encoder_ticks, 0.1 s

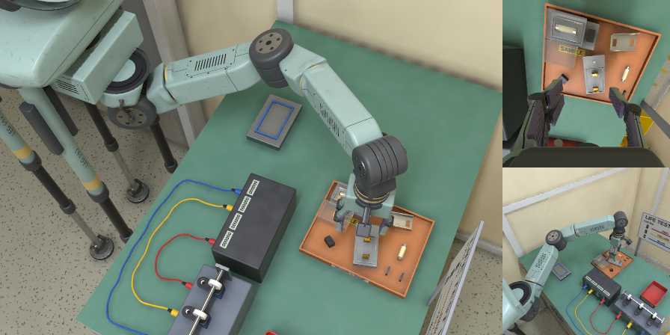R joints -30 110 83 69 73 104 37, 814 -75 117, -1 0 -100, 98 18 -1, 72. Torso joints 576. Base. Camera 870 -547 1118, -27 43 -86, 90 43 -7
1711,3296,2990,2834,2882,3226,2471,72,576,0,0,2048

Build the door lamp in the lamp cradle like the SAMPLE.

1718,3291,3002,2816,2893,3215,2447,72,576,0,0,2048
